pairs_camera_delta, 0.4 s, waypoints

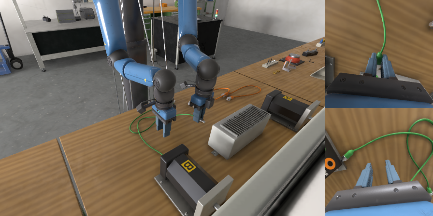R 3 90 700, -2 81 59, -56 -50 67, 36. L 155 42 749, -3 80 59, 71 -40 58, 16. Base. Camera 546, 2 -81 -59

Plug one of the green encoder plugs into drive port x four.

R: position x=+0 y=+0 z=+0 | L: position x=+36 y=+33 z=-8 rotation rx=-0.2 ry=+6.9 rz=+5.1 grip=-16 | base forward=+0 left=+0 turn_left=+0.0
